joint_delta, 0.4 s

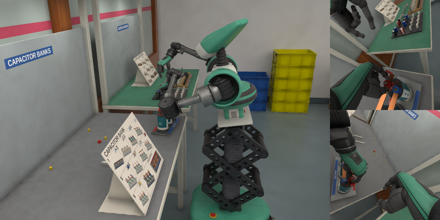R joints 60 81 -26 118 100 -77 -4, 448 -278 281, 1 1 -100, 76 64 2, 17, tips 15 25 124, 15 69 126, 6 44 74, -10 40 66, -21 39 59. L joints 76 9 -71 110 46 -85 45, 399 -156 157, -1 -1 -100, -71 71 0, 1, tips 5 -37 124, 24 -61 125, 7 -44 70, -9 -41 62, -22 -40 56. Torso joints 213. Base. Camera 85 1673 784, 17 -92 -36, -98 -17 -3

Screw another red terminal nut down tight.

R500500500500500500499501t500500500i500500500m500500500r500500500l500501500 L500500500499500501499501t494501500i506499500m500500500r500500500l500500500 B500500500
